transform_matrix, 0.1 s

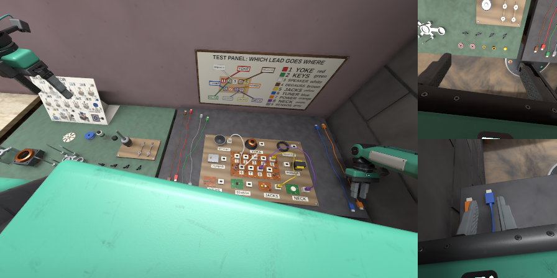R 385 -648 67, -78 -12 -62, -15 99 0, 30. L 378 581 467, 0 0 -100, 0 -100 0, 110. Base. Camera 122 14 762, 52 11 -85, 20 -98 0
right matrix: -0.610 -0.148 -0.778 0.385 -0.091 0.989 -0.116 -0.648 0.787 0.000 -0.617 0.067; gripper: 0.030
left matrix: 1.000 0.000 -0.002 0.378 0.000 -1.000 -0.001 0.581 -0.002 0.001 -1.000 0.467; gripper: 0.110
base: 0.000 0.000 0.000

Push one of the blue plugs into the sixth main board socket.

right matrix: -0.616 -0.147 -0.774 0.381 -0.092 0.989 -0.115 -0.648 0.782 0.000 -0.623 0.064
